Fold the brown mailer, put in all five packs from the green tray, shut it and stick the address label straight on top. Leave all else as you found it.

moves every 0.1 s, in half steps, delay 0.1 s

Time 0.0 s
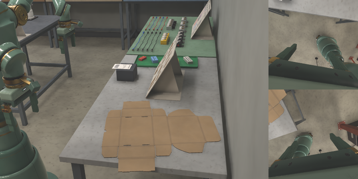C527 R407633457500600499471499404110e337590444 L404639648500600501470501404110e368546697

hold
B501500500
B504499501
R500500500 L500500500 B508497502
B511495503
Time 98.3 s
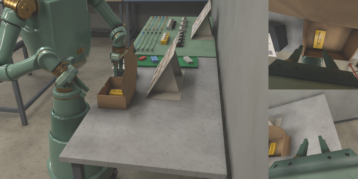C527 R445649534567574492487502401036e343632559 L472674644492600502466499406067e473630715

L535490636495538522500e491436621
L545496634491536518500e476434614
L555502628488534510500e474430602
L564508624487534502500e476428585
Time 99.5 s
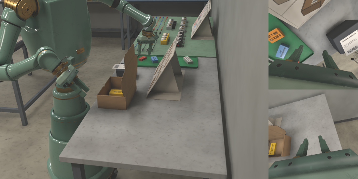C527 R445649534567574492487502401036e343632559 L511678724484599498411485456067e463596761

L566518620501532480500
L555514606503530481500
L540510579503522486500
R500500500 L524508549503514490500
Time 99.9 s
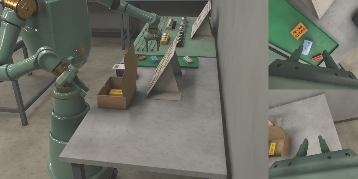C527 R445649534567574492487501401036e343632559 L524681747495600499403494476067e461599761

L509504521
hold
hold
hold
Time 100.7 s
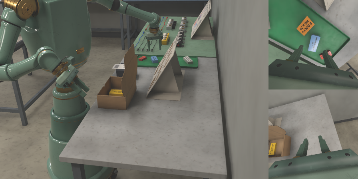C527 R445649534567574492487501401036e343632559 L528684756500600500401500485067e461601759

L497564501
L500558500501502498500
L500548500
L500528500
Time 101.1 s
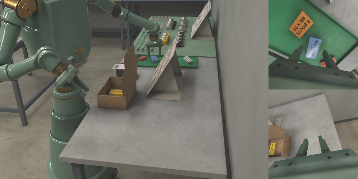C527 R445649534567574492487501401036e343632559 L528696756500600500401500486067e463610753

hold
hold
L498498499500500500460
L500500500500500500460
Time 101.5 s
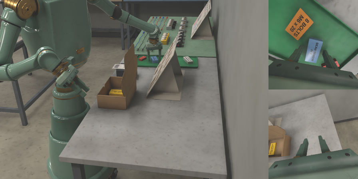C527 R445649534567574492487501401036e343632559 L528701756500600500401500487067e464612751

L500500500500500500468
hold
hold
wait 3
L500474500
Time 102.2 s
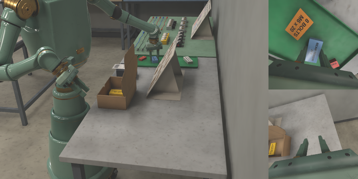C527 R445649534567574492487501401036e343632559 L528701756500600500401500487039e464612751

L498446499
L494418490500496500500e481452544
L486408470499492502500
L470426432499484502500
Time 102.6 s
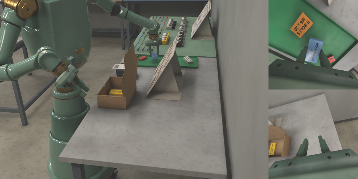C527 R445649534567574492487501401036e343632559 L527691755501600500401501485039e461606757

L452456398499476502500
L442470382499472502500
L441474379496470503500e495490506
L441476379496468503500e505500498
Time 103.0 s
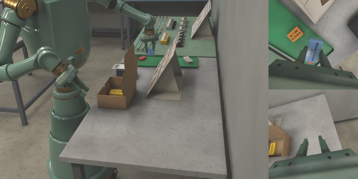C527 R445649534567574492487501401036e343632559 L518680736501600501405501470039e457597763

L440480381499468502500e515506492
L440480378499468502500e522516484
L441480379497468501500e523532474
L440482378497468501500e520552461
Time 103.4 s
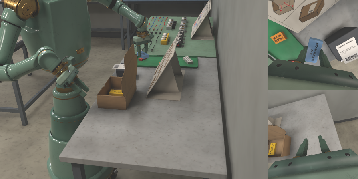C527 R445649534567574492487501401036e343632559 L506676711501600501414501449039e459599762

L441484379499468502500e519568447
L444488378499468502500e520580431
L446490375497468501500e519584415
L448494376497468501500e518580405
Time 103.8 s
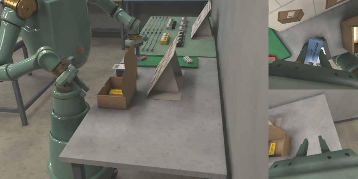C527 R445649534567574492487501401036e343632559 L493673685500600501429501429039e463612750

L449498377499468502500e517572394
L452500376499470502500e514564383
L456502373499472502500e509554379
L456504373499472502500e501544377
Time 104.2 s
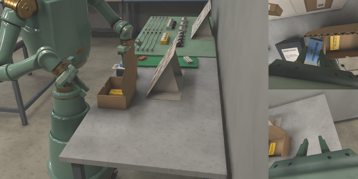C527 R445649534567574492487501401036e343632559 L482672658500600501447501415039e467628728

L458506374497472501500e494536377
L459508375497472501500e487526378
L460514378499474502500e479518381
L468532397500478500500
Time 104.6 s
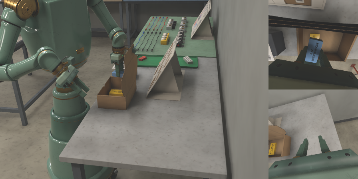C527 R445649534567574492487501401036e343632559 L473674631500600501465501406039e466636700

L476554424498482499500
L487576460
L497588489
L501580503
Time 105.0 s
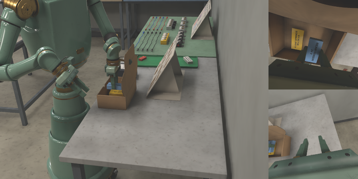C527 R445649534567574492487501401036e343632559 L468685613500600502477502403039e461638684

L502566505
L500552504
L500538504
L500522504
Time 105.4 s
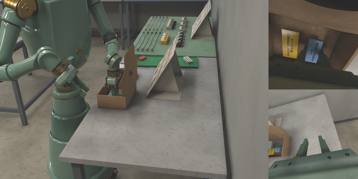C527 R445649534567574492487501401036e343632559 L468699613500600501477501403039e459639685

hold
hold
L501502503499498502516
hold
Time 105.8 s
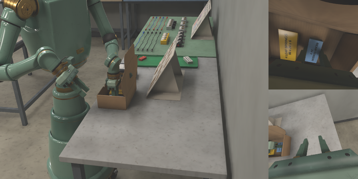C527 R445649534567574492487501401036e343632559 L468701613501600500477501403039e459639685

L501502503
hold
L499496502
L500474500
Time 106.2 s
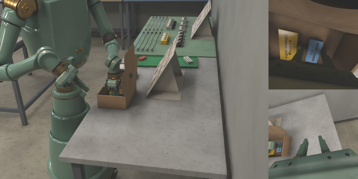C527 R445649534567574492487501401036e343632559 L468702614500600500477500403055e459639685

L502448501
L501418503e509496500
L501402507e512496499
L509408534
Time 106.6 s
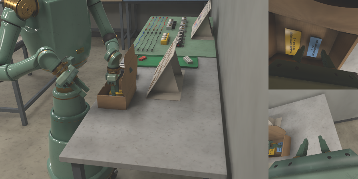C527 R445649534567574492487501401036e343632559 L468691614500600500478500403055e460639686

L519430567503496499503
L529462601503494499500
L534492621503492499500
L535504631503492499500
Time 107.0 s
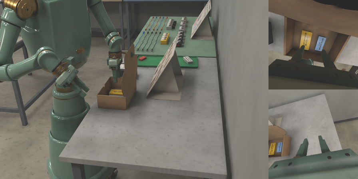C527 R445649534567574492487502401036e343632559 L472676626501600499480500402058e463638697

L535502631503490499500e496474624
L535500631503488499500e490462623
L535496631503486499504e490448623
L537492632504484497500e492436620
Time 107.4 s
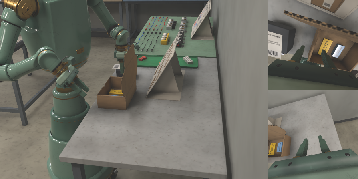C527 R445649534567574492487501401036e343632559 L479676654501600500487500401058e462633724

L536488629504482497500e490424614
L539484629504478497500e489412607
L542480628502474496504e488400596
L546480623502470496500e489396582
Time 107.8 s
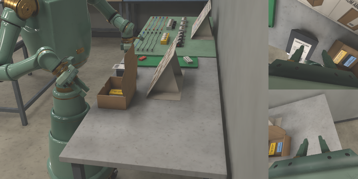C527 R445649534567574492487501401036e343632559 L488674682503600502502502400062e460616749

L552480620505466496500e486404565
L563484617505460494500e480430543
L574492613505452494503e475464526
L585502605504446493500
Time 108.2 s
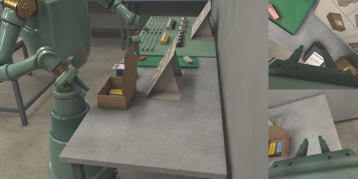C527 R445649534567574492487501401036e343632559 L497670705505600504523503403066e456597764

L592512596504442493500
L600524584505440494500
L605534575506438492500e546530468
L606540565505440491500e547550453
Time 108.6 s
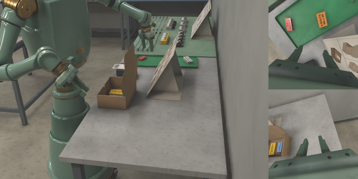C527 R445649534567574492487501401036e343632559 L519672729507599509564503423069e458596763

L599544556504444493500e549560440
L578536541504456493500
L551528522503470495500
L527514509502484496500
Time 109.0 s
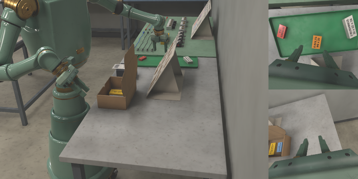C527 R445649534567574492487501401036e343632559 L538679740506599514588501452069e468606752

hold
hold
L499502497
hold
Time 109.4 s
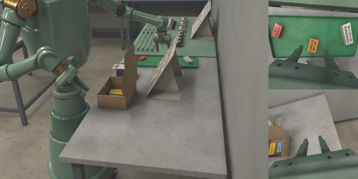C527 R445649534567574492487501401036e343632559 L543682743507598516592500461069e471608749

L501504498
L500524496
L500546496
L502560496
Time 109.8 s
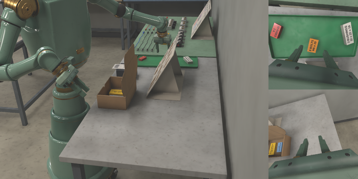C527 R445649534567574492487501401036e343632559 L543684742507598516592500461069e471610748

L502564496
L499560497
L498548499
L500526500
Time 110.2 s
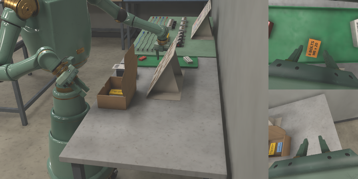C527 R445649534567574492487501401036e343632559 L543697742507599516592500461069e473616740

L500508500
hold
L498500499500498500460
L500500500500498500460
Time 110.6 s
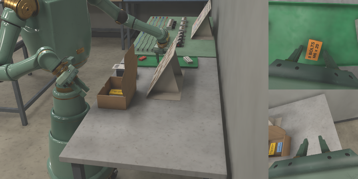C527 R445649534567574492487501401036e343632559 L543701741507598516592500461069e473617738

L500500500500500500477
hold
hold
hold
L500472500
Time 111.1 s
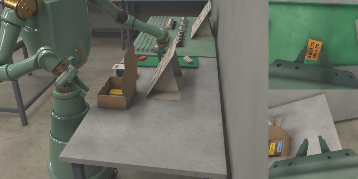C527 R445649534567574492487501401036e343632559 L543701741507598516592500461041e473617738

L498444499
L491416495500506500500
L479402484500514500500
L447414459500534500500
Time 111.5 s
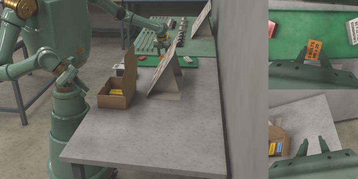C527 R445649534567574492487501401036e343632559 L542688741508598516591499459041e471613745

L418438432501552503500
L401456417501562503500
L398462411499562502500
L402470403499560502500
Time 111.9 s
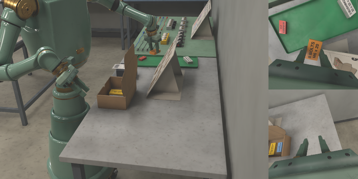C527 R445649534567574492487501401036e343632559 L525675726514598513569500428041e462601759

L409478398501556503500e492492507
L416484393501552503500e502516492
L420490386499546502500e508540477
L426496382499540502500e508566459
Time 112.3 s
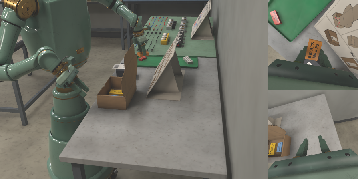C527 R445649534567574492487501401036e343632559 L506671704517598507536501407041e460599761

L434500380497534501500e505586439
L440502376497530501500e502596422
L445504376499528502500e503594407
L447504373499526502500e502590393
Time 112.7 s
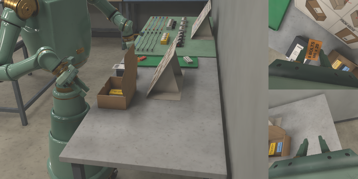C527 R445649534567574492487501401036e343632559 L493671682517598503514500401041e461616749

L449506372497522501500
L452506371498520499500
L453506374500518500500
L454506372499518502500
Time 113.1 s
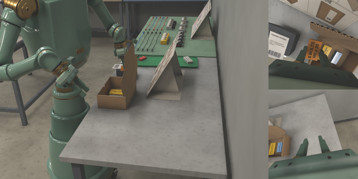C527 R445649534567574492487501401036e343632559 L482673654518598500496500400041e461633725

L456508373497518501500
L458510374497516501500
L458518381497514501500
L469546416497510501500
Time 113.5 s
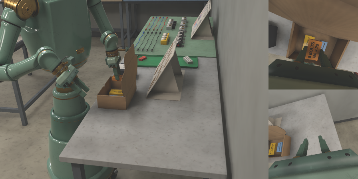C527 R445649534567574492487501401036e343632559 L472675623517598497482501402041e458640698

L484572453497506501500
L495574484497504501500e514494498
L498564499e512494506
L500552504e507498508
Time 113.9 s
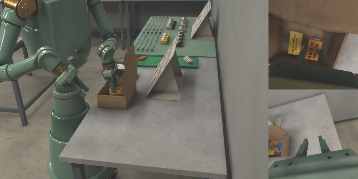C527 R445649534567574492487501401036e343632559 L469687614517598497477501403041e459639688

L502538505e503500506
L500520504e503500504
L501506503
hold
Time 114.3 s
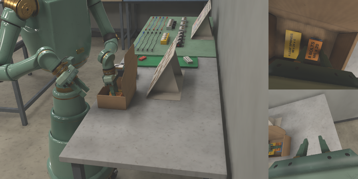C527 R445649534567574492487501401036e343632559 L468696614517598496477500403041e460639689

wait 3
L499500502
hold
hold
L499500502501500498516
hold
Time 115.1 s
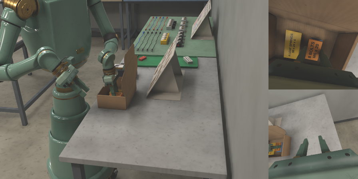C527 R445649534567574492487501401036e343632559 L469696614517599496477500403041e460639689

hold
hold
hold
hold
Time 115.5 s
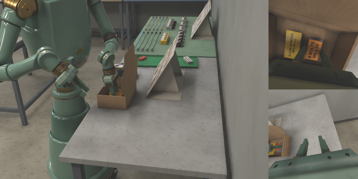C527 R445649534567574492487501401036e343632559 L469696615518598496477500403058e460639689

L500494500
L500472500
L499446502
L501416507500498500500
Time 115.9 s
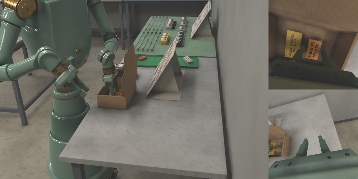C527 R445649534567574492487501401036e343632559 L469694615518598496477500403057e459639689

L505402521501494503500e486506502
L512424563501484503500e484508539
L523458607501474503500
L530480633500470504500
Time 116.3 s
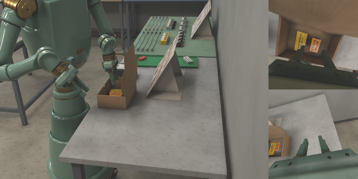C527 R445649533567574492487502401036e343632559 L469676620516599496483499402057e457640693

L530488637500468504500
L533492639500466504500
L537494637502466505500
L540498636502466505500
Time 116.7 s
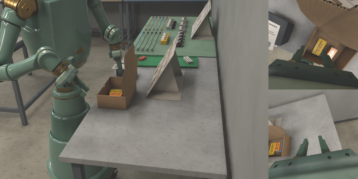C527 R445649534567574492487501401036e343632559 L475672645514599498503497400057e454638718

L542500635500468504500
L543502633500468504500
L544502631500468504500
L543506629500470504500
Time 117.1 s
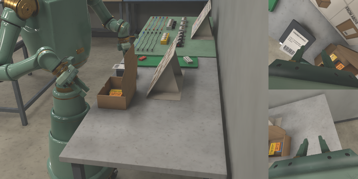C527 R445649534567574492487502401036e343632559 L484672674510600500528497404057e453624745

L544510631501470503497e466424573
L541512632501472503500e453442555
L539514633501474503500e451458538
L535516636501474503500e451474524
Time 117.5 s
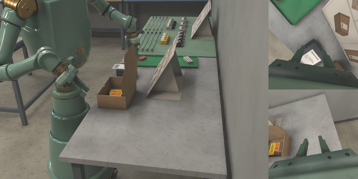C527 R445649534567574492487502401036e343632559 L494674705506600501551498414057e446608761

L532516634501474503500e457486514
L528518636501476503500e467494507
L525520637501476503500e478498502
L523522634501478503500
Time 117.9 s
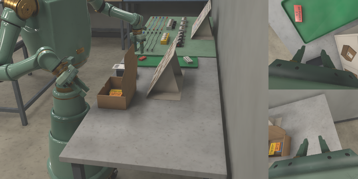C527 R445649534567574492487501401036e343632559 L502678734503600500566498425054e437603765

L519520623501480503500
L514518598501482503500
L510512568501488503500
L504506536
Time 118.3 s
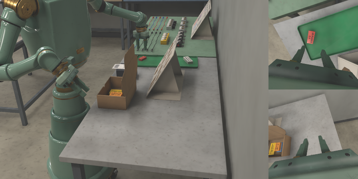C527 R445649534567574492487501401036e343632559 L506682759501600500577499436054e437603765

hold
hold
hold
L498502499
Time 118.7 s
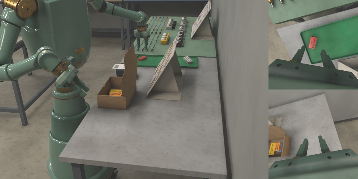C527 R445649534567574492487501401036e343632559 L507682764500600500578500438054e438603765

hold
hold
L501502498
hold
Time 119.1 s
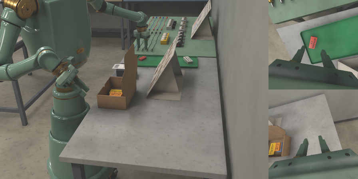C527 R445649534567574492487501401036e343632559 L507682764500600500578500438054e438603765

hold
hold
L498522499
L498548499
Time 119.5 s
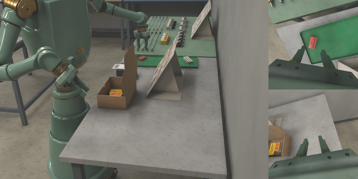C527 R445649534567574492487501401036e343632559 L507683764500600500578500438054e438603765

L498562499
L498564499
L498558499
L498548499
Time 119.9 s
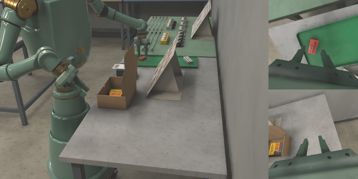C527 R445649534567574492487501401036e343632559 L507697764500600500578500438054e441610761

L500526500
L500508500
hold
L500500500500500500461
L500500500
